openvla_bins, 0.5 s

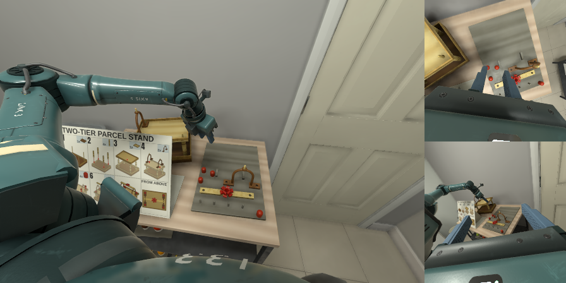R 370 132 169, -49 -51 71, 87 -22 44, 110. L -20 -16 592, 23 51 83, 77 42 -48, 35. Base. Head 34 40. Camera 1411, 0 -76 -65

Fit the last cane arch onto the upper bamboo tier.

128 128 128 128 128 128 255 171 153 118 127 183 177 80 128 128 128 128 128
